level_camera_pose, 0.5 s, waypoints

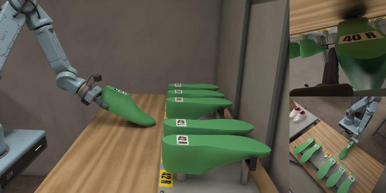R -164 343 998, 81 56 -15, 18 2 98, 64. Base. Camera 433, 0 29 96, 100 0 0
R459586500581556485518502598064 B500500500

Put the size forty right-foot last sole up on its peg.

R479540496555583491517500599055
